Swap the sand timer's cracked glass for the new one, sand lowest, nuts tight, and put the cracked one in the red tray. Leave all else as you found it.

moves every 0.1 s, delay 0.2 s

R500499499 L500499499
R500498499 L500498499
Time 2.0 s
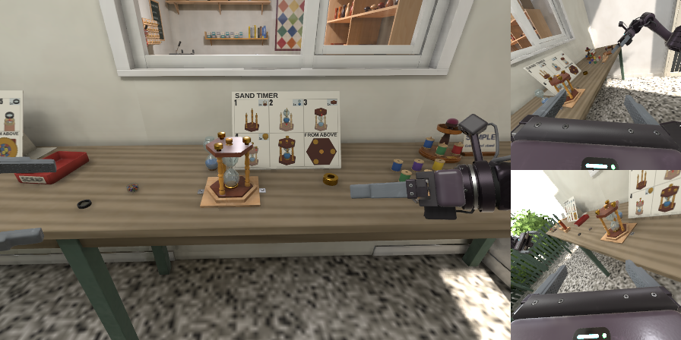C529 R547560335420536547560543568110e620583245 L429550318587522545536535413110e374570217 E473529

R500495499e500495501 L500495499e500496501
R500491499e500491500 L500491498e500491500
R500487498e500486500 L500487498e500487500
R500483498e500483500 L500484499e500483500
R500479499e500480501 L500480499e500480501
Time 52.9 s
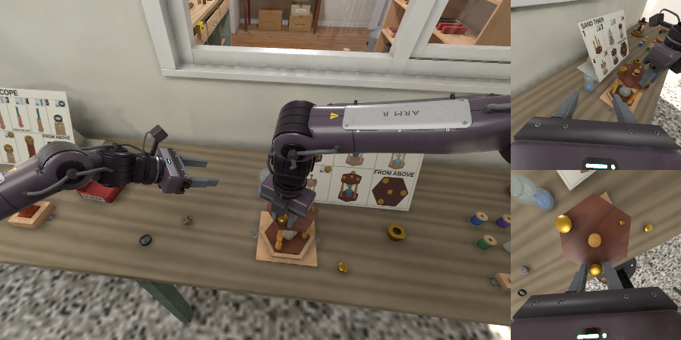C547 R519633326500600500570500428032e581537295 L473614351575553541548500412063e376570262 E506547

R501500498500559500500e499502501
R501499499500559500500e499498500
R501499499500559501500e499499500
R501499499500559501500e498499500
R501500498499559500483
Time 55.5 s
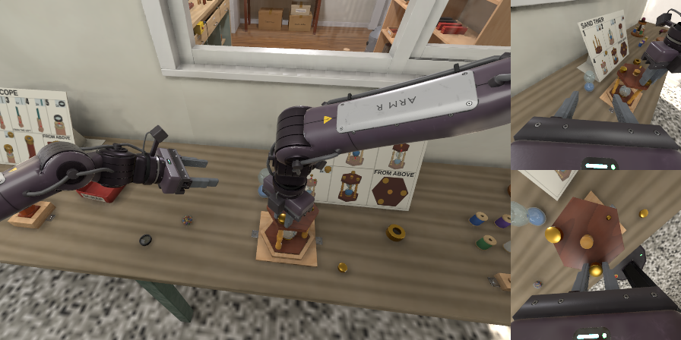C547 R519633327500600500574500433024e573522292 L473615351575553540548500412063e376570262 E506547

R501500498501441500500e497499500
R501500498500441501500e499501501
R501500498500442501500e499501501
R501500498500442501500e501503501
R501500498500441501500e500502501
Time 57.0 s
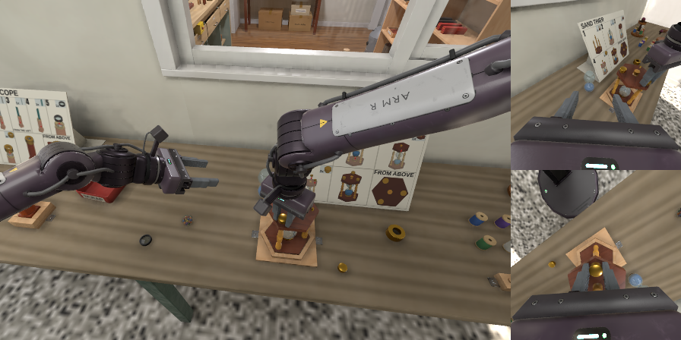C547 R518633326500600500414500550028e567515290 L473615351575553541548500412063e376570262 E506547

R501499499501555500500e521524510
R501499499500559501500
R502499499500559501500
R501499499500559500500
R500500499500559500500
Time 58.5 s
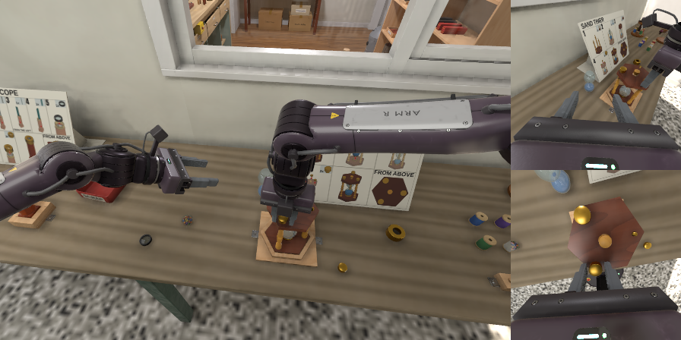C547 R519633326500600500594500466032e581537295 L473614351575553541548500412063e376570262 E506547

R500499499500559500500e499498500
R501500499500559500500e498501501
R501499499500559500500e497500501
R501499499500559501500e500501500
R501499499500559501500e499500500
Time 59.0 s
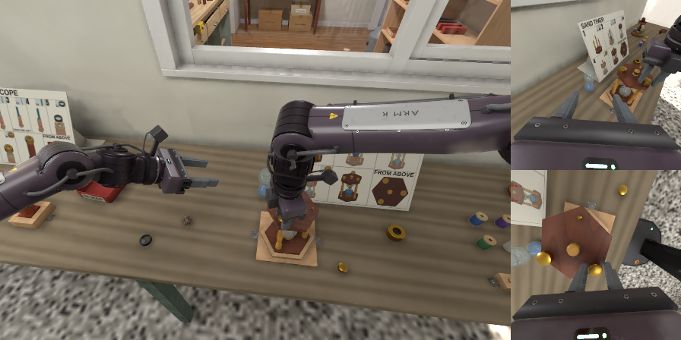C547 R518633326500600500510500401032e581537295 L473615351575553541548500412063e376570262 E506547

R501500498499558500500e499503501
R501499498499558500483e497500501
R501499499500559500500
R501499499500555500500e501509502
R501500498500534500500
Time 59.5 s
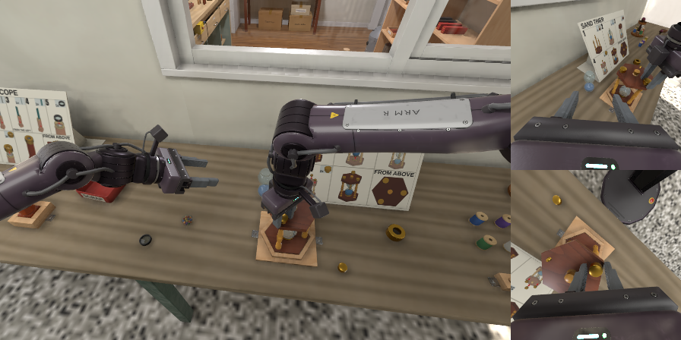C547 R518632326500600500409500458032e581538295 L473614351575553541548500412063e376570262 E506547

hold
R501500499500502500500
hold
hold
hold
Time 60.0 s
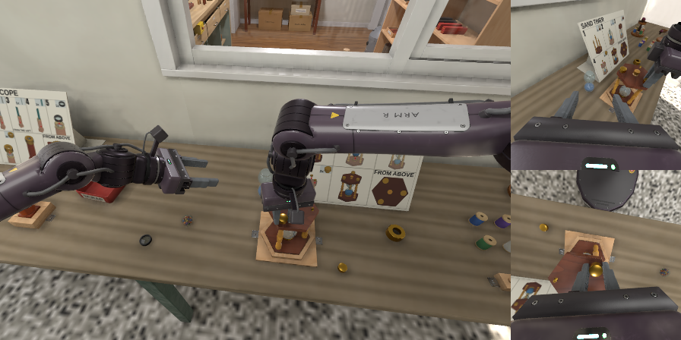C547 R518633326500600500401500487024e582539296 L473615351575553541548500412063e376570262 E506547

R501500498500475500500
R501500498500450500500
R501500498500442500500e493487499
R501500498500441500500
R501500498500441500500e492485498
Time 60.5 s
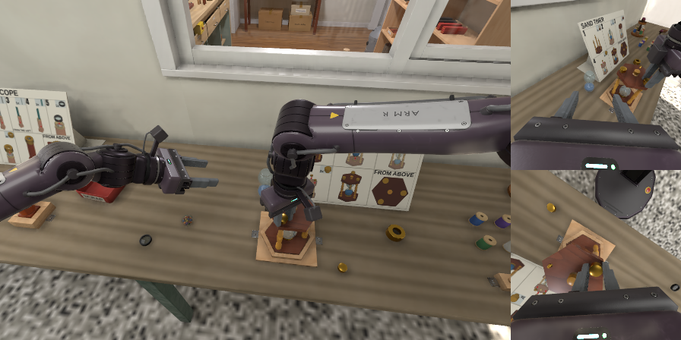C547 R518633326500600500418500443024e581538295 L473615351575553540548500412063e376570262 E506547

R501500498500441500500
R501500498501441500500e491485497
R501500498500441500500
R501500498500441500500e489485497
R501500498500441500500
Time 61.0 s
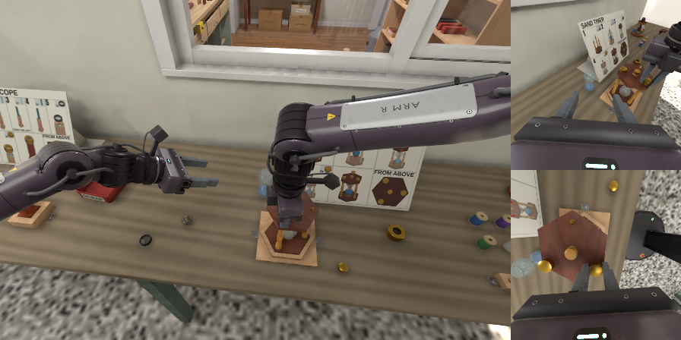C547 R519632326500600500516500401024e577529294 L473614351575553540548500412063e376570262 E506547

R501500498500441500500
R501500498501441500500e487485496
R501500498501442500500
R501500498500441500500e491492498
R501500498500441500500e498500500
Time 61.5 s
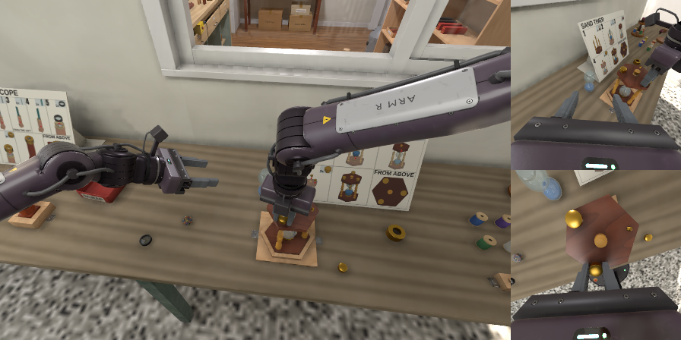C547 R519633326500600500599500483024e570519291 L473615351575553541548500412063e376570262 E506547

R501500498500441500500e499502501
R501500498500441500500e499502501
R501500498500441500500e498501501
R501500498500442500500e497499500
R501500498500442500500e498501501
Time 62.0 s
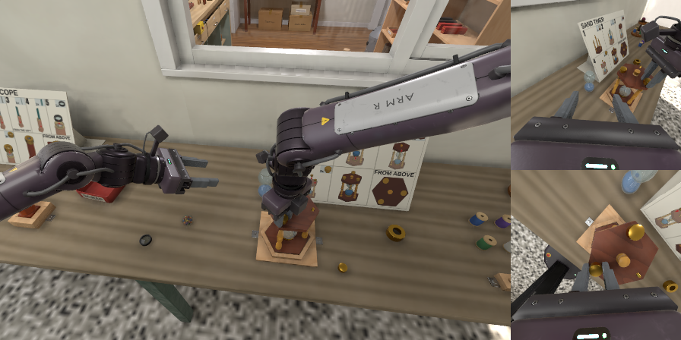C547 R519632326500600500567500574024e570518290 L473615351575553540548500412063e376570262 E506547

R501500498500441500500e501503502
R501500498500441501500e499502501
R501500499500441500500e498500500
R501500498500441500510
R501500498500441500508
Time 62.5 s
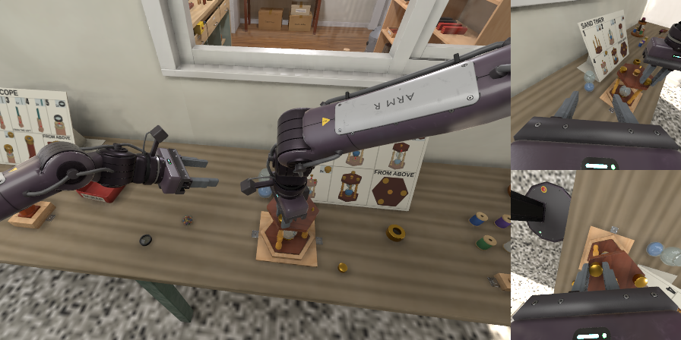C547 R518632326500600500462500593024e569517290 L473615351574553540548500412063e376570262 E506547

R501500498500449500500
R501500498500491500500
R501499499500536500500
R501499500500556500500e520523511
R502500500500559500500
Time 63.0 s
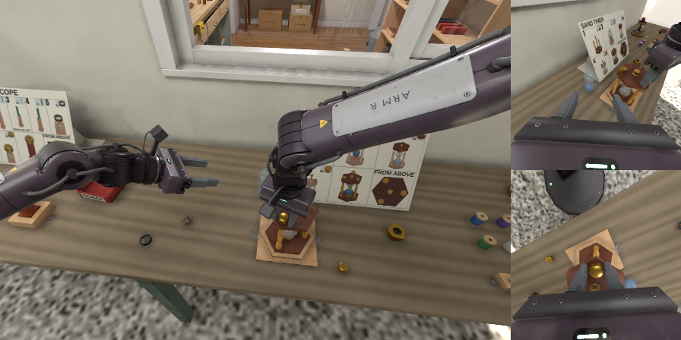C547 R519632326500600500416500555032e566514289 L473614351575553541548500412063e376570263 E506547

R502500500500559500500
R500499499501558500500
R500499498500558500500
R501499498500559500500
R501499499500559500500
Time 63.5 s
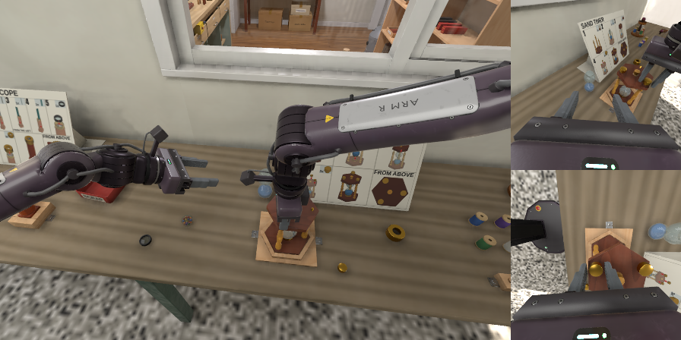C547 R518633326500600500512500599032e575525293 L473615351574553541548500412063e376570262 E506547

R501500499500559500500e503515504
R501500499500559500500e501511503
R501499499500558500500e502509502
R501499499500558500500
R501500498500559500500
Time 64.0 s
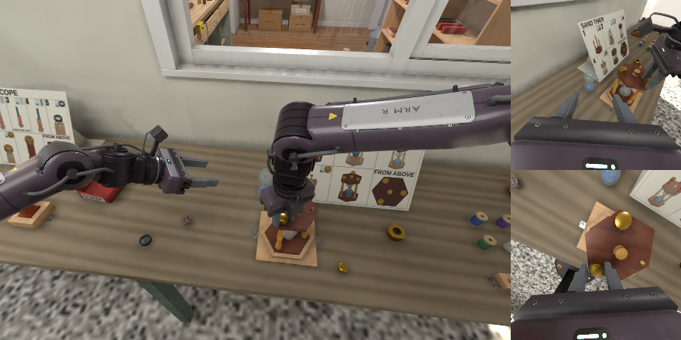C547 R518632326500600500595500532032e579533294 L473615351575553540548500412063e376570262 E506547

R501500499500559500500e501509502
R501499499500559500500e497499501
R500499499500559500500e497499501
R500499498500558500500e497500501
R501500498500558500500e498502501
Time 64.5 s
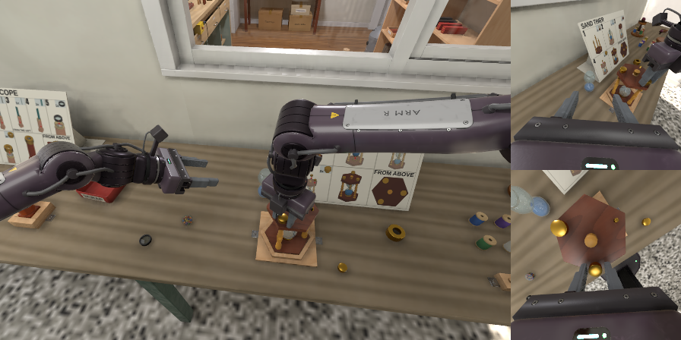C547 R518632326500600500570500428032e581537295 L473615351575553541548500412063e376570262 E506547

R501499499500559500500e498498500
R501499499500559501500e498502501
R501499499500559501500e499499500
R502500499499559500500e499502501
R501500499499558500483e497500501
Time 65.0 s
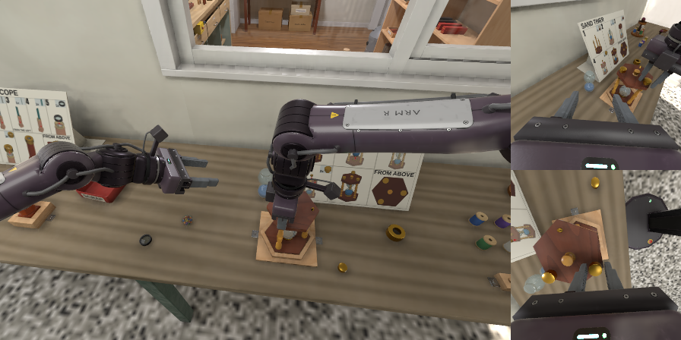C547 R518632326499600500466500406032e581537295 L473614351575553541548500412063e376570262 E506547

R500500499500559500500e499502501
R501499498500555500500
R501499498500534500500
hold
R501499499500502500500
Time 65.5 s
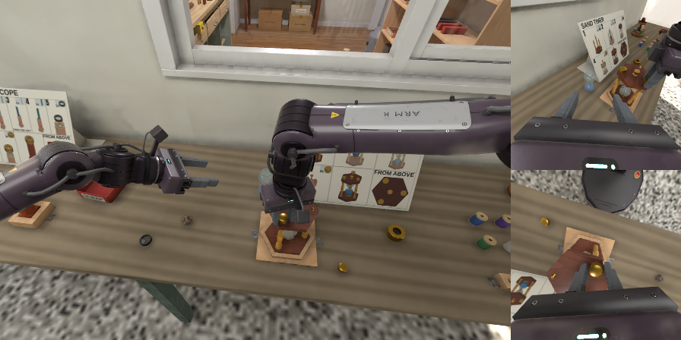C547 R519632326500600500402500483025e581538295 L473615351575553540548500412063e376570262 E506547

hold
hold
hold
R501499499500475500500e495493500
R501499499500450500500
R501499499501442500500e494485498
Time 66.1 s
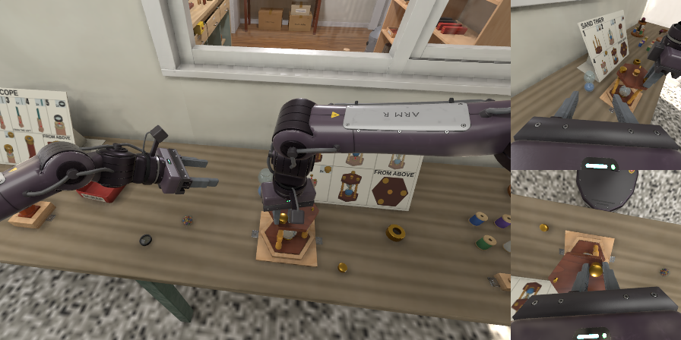C547 R519632326500600500401500487024e582539296 L473615351575553540548500412063e376570262 E506547

R501499499501441500500
R500499499500441500500
R500499498500441500500e491485498
R500499498501441500500
R501499498500441500500e490485497
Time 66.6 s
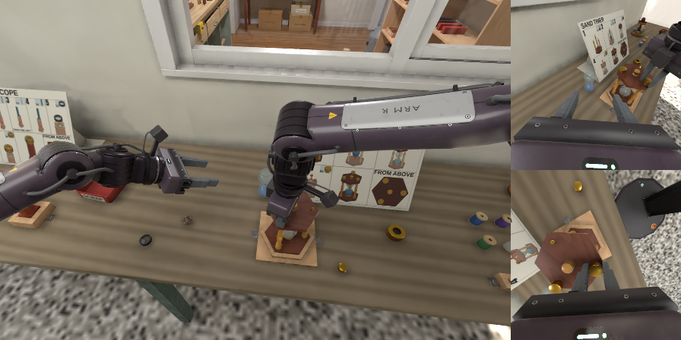C547 R519632327500600500461500408024e579532294 L473614351575553540548500412063e376570262 E506547

R501499498500441500500
R501499498500441501500e489485496
R500499498500441501500
R500499498501441500500
R501499498501442500500
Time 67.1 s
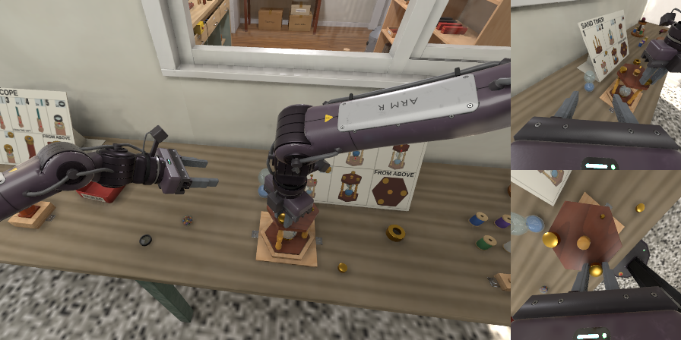C547 R519632326500600500575500433024e572521292 L473615351575553540548500412063e376570262 E506547

R501499498500442501500e493494498
R501500498500441500500e498500500
R501500498500441500500e501503501
R501500498500442501500e500502501
R501500498500441501500e500501501
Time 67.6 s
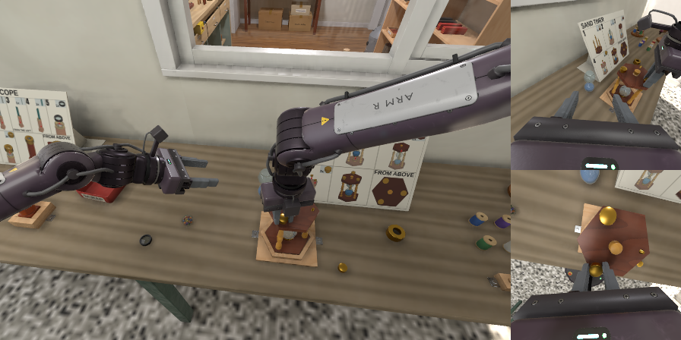C547 R519632326500600500596500528024e569518290 L473615351575553540548500412063e376570262 E506547

R501499498500441500500e501503502
R502499498500441500500
R502500498500441500500e498499500
R501500498500441500500e500502501
R501500498500442500500e498502501
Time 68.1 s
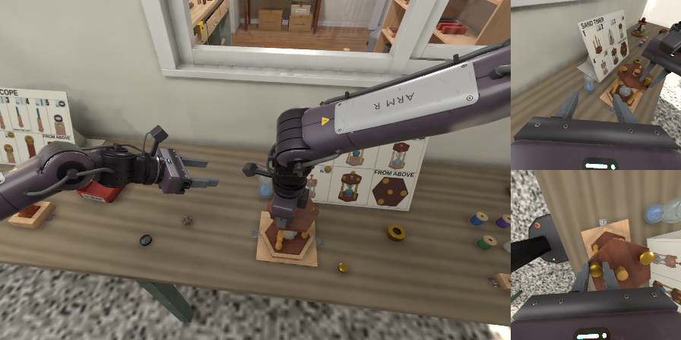C547 R518632326500600500517500599024e569517290 L473615351575553540548500412063e376570262 E506547

R502500499500442500510e498501501
R502499499500441500507
R501499499500449500500
R501500499500491500500
R501500499500535500500
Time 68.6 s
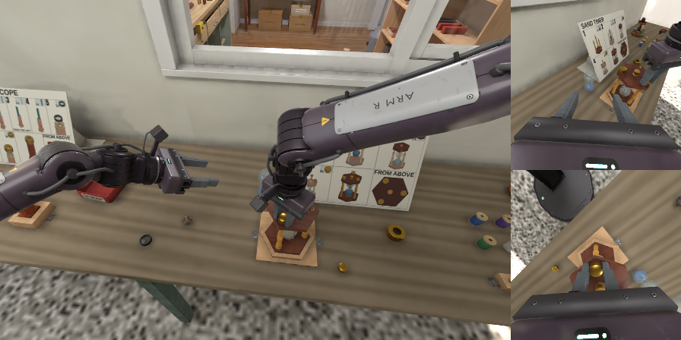C547 R519632326500600500419500558024e568516290 L473614351575553541548500412063e376570262 E506547

R501499499500555501500
R501499499500559500500
R501499499500559500500
R501499499500559500500
R501499498500559500500
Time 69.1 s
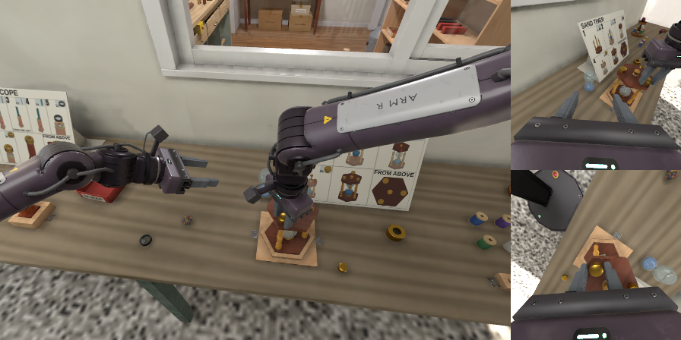C547 R518632326500600499458500591031e572520291 L473615351574553540548500412063e376570262 E506547

R501500499500559500500
R501500499500559500500e505514504
R501500499500559500500
R501499499500559500500
R501499498500559500500
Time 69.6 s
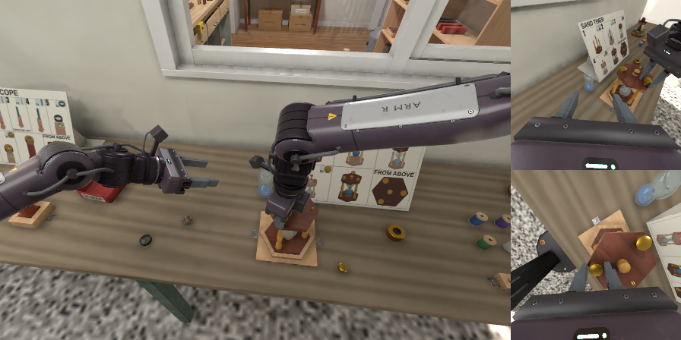C547 R519632326499600500564501577031e578529294 L473615351574553540548500412063e376570262 E506547

R501500498500558500500
R501500499500558500500e500511503
R501499499500559500500e497501501
R500499499500559500500e497500501
R500499498500559500500e497500501
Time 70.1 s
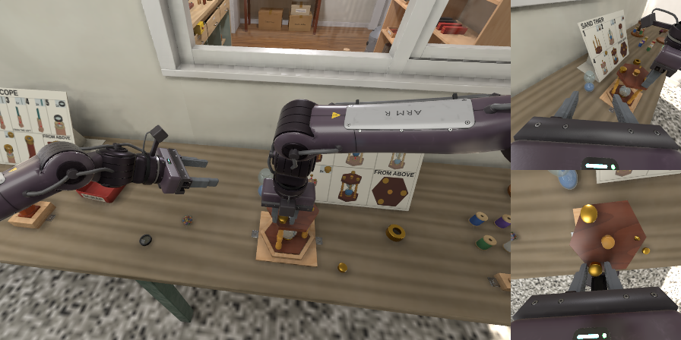C547 R519632326500600500597500476031e581537295 L473614351575553541548500412063e376570262 E506547

R501499499500559500500e498501501
R501500499500558500500e498501501
R501500499500559501483e498502501
R501499499500559501500e500500500
R501499498499550500500
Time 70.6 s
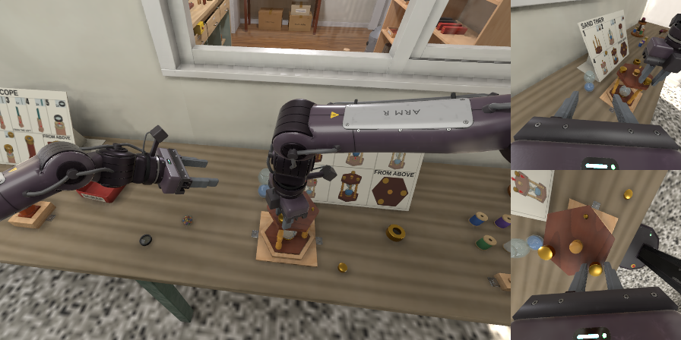C547 R519632326500600500521500402031e581537295 L473615351575553540548500412063e376570262 E506547

R501499498499509500500
R501500498500465500500e495490499
R501500498500445500500
R501500498500441500500
R501500498500441500500
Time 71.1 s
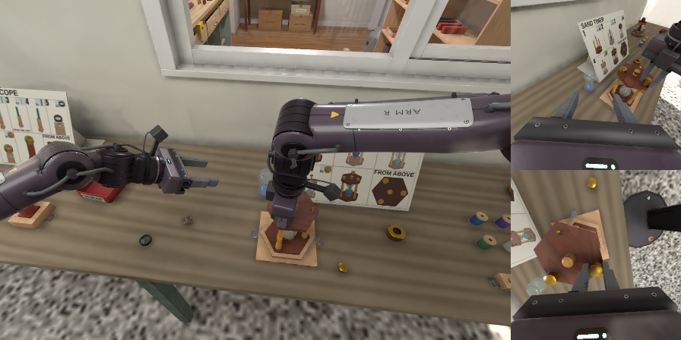C547 R518632326500600500482500402024e580535295 L473614351575553540548500412063e376570262 E506547

R501500498500441500500
R501500498500441500500
R501500498501441500500
R501500498500441500500e490485497
R501500498500441500500
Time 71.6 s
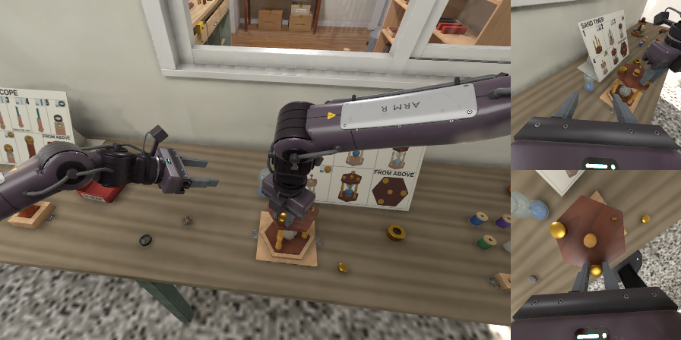C547 R519632327500600500581500441024e577528294 L473614351575553540548500412063e376570262 E506547

R501500498500441500500
R501500498500441500500e487485495
R501500498500441501500
R501500498500441501500
R501500498500441500500e496497500
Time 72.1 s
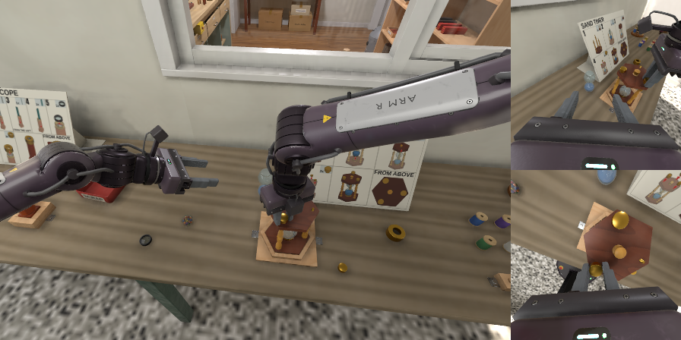C547 R519632327500600500582500557024e570518291 L473614351575553540548500412063e376570262 E506547

R501500498501441500500e501503502
R501500499500441501500e499502501
R501500498500441500500e498501501
R501500498500442500500e499503502
R501500499500441500500
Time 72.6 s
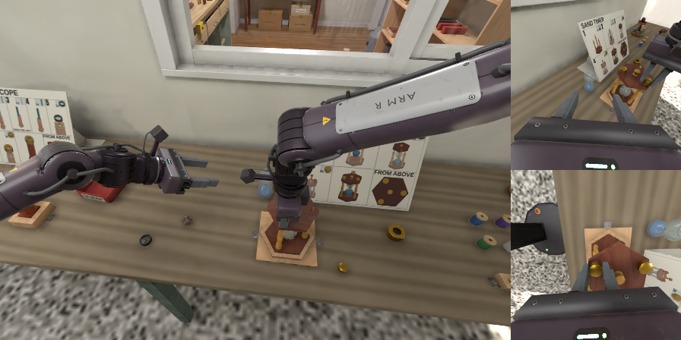C547 R518632326499600500495500600024e569517290 L473615351575553540548500412063e376570262 E506547

R501499499500441500500e489492497
R501499499501445500500
R501498499500466500500
R501497499500489500500
R501497499
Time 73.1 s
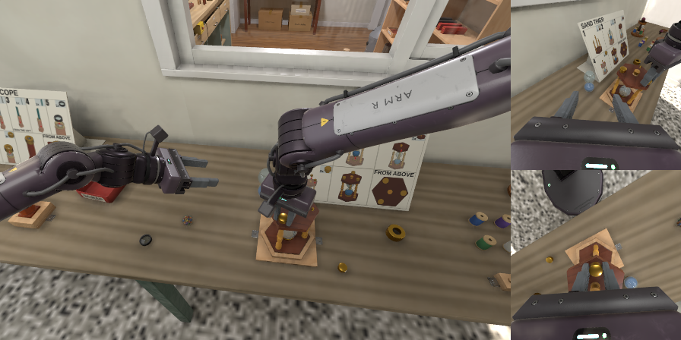C547 R518632326500600500409500541024e566514289 L473615351575553540548500412063e376570262 E506547

hold
R501499498500500500500
hold
R501497499
R502488499500501500500
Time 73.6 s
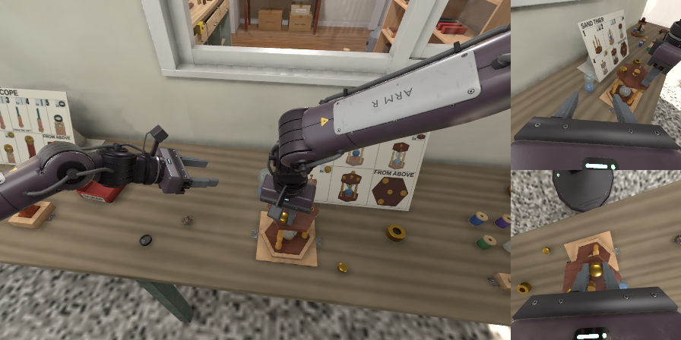C547 R519631326500600500405500532024e565513288 L473615351575553540548500412063e376570262 E506547

R505479499500505500500
R516482499500522500500
R529490498500539500500
R535496499500547501500e541517500
R536500500500550500500e547527502
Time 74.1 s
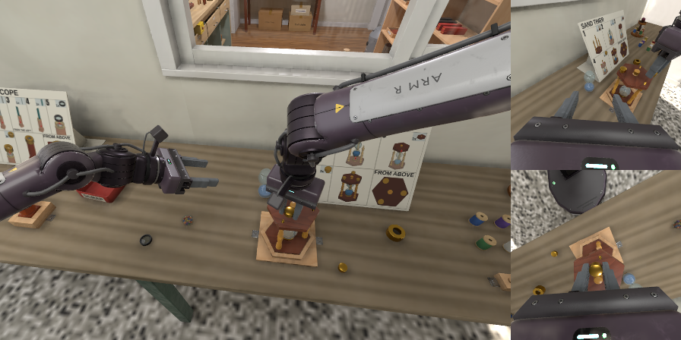C547 R523625326500600500415500553024e570510286 L473614351575553541548500412063e376570263 E506547

R535505499500551500500e538526500
R532509499500550500500
R528513498500550500500
R526517498500550499500
R525520499500551499500
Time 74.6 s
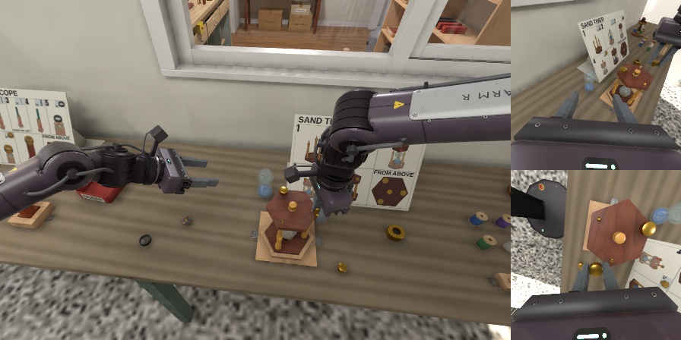C547 R541627326499600500494500600024e591520284 L473615351574553541548500412063e376570262 E506547

R524522500500551500500
R523525499500550501500e513522499
R522527499500550500500
R521528499500551500500
R520529499500551500500
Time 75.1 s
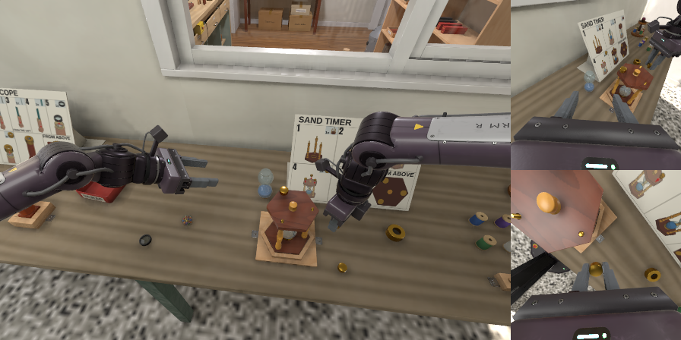C547 R554640326499600499579501562024e602532282 L473615351574553540548500412063e376570262 E506547

R520529499501550500500
R520529498501550500500e508523497
R519529499500551500500e507522497
R518530499500548500500e505523498
R514535499500534500500
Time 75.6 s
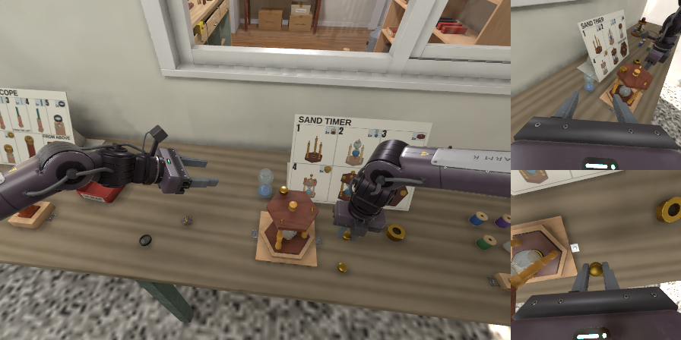C547 R565656326500600500595501470024e608546280 L473614351574553541548500412063e376570262 E506547

R508538499500519500500
R503530499500508500500
R500518499501502500514
R500507499
hold
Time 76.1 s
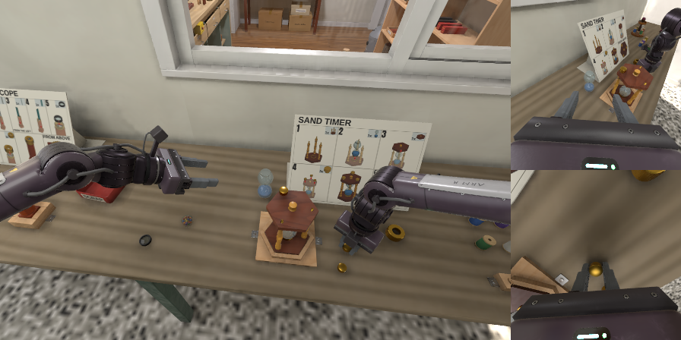C547 R570674326499600500572500431024e608559281 L473615351574553541548500412063e375570262 E506547

R500500499
hold
hold
hold
hold
hold
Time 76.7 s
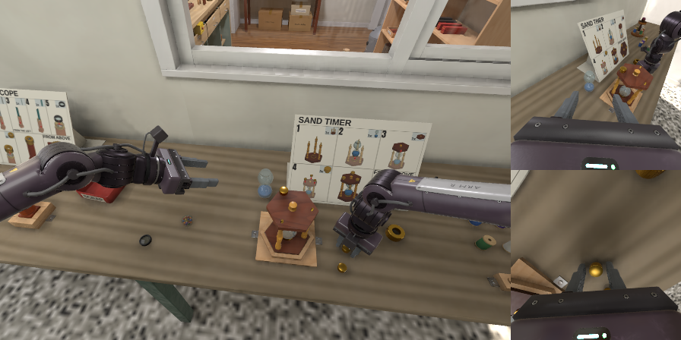C547 R570676326500600500572501431038e608560281 L473615351575553540548500412063e376570262 E506547

hold
R500499500
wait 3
R500486499
R499472499500502500500
R495460500500510500500
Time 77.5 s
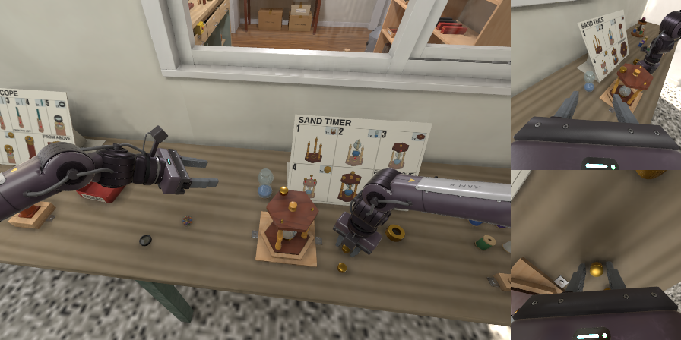C547 R570675326500600500572500431038e608560281 L473615351574553540548500412063e376570262 E506547

R490455503500520500500e501482498
R483454507500534500500e495485504
R477457509499545500500e490491509
R474459511499550500500e487491512
R473461511499551501500e480480515
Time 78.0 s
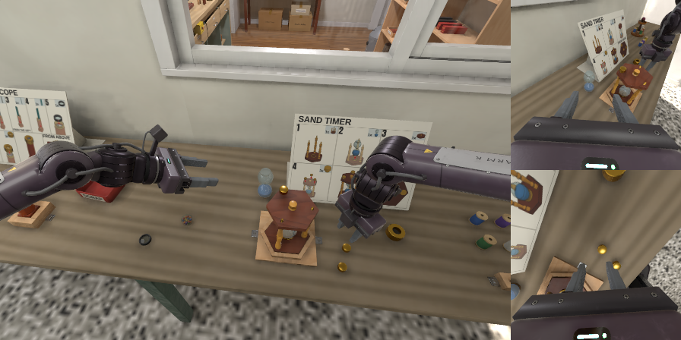C547 R564652329500600501540501408038e610551279 L473614351574553540548500412063e375570263 E506547

R473462511499551501500e476471515
R472464511500550500500e472470515
R470467512500550500500e469474515
R468472514499551500500e467479515
R465478515499551501500e464484515
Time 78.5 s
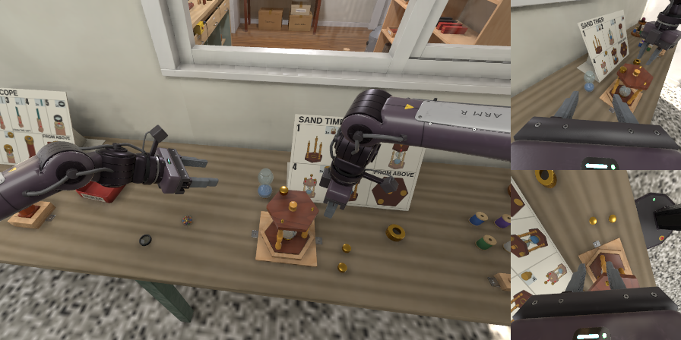C547 R549631336500600501448500415038e600539286 L473614351575553541548500412063e376570262 E506547

R462484516500551500500e461492516
R460490517500550500500e458498516
R460496517500547501500e457502515
R471503512500534501500
R485509506501519500500
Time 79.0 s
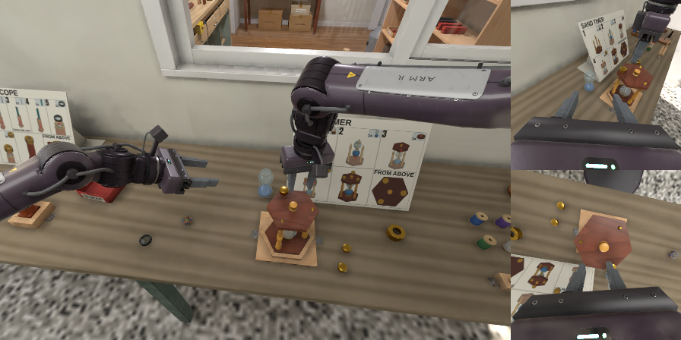C547 R528622346500600500400500494038e581531294 L473615351575553540548500412063e376570262 E506547

R496508502501508500500
R500503499
R501500498500501501500
hold
R500499499
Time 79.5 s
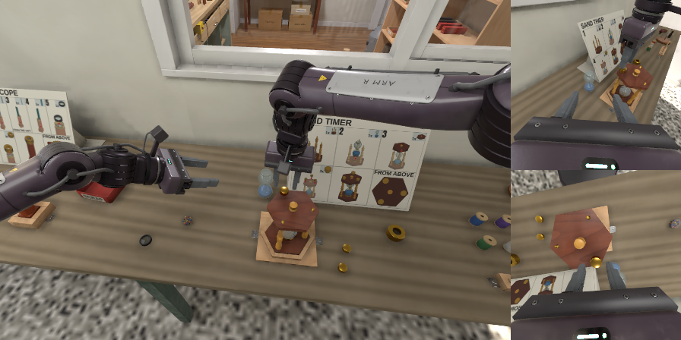C547 R521625349500600500402500521038e572535297 L473615351575553540548500412063e376570262 E506547

hold
hold
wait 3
R502500498
hold
hold
